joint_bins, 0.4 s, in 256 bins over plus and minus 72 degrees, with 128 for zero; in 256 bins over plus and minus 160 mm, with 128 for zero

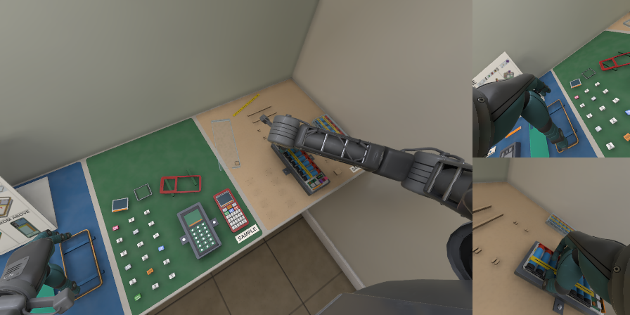R joints 10 45 -38 109 11 -110 125, 409 -360 859, 1 0 -100, 1 -100 0, 12, tips 17 28 107, 17 67 108, 6 43 74, -10 40 66. L joints -31 46 9 142 26 -71 32, 368 313 980, 0 1 -100, -100 0 0, 96, tips 15 12 123, 21 -106 124, 4 -106 125, -13 -107 122. Torso joints 453. Base. Camera 184 50 1499, 39 -30 -87, -51 -86 7

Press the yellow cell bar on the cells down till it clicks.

117 159 118 149 124 172 97 69 127 128 128 128 128 128 128 128 128 128 128 128 128 128 128 128 128 128 128 255 128 128 128 128 128 128 128 128 128 128 128 128 127 128 128 128
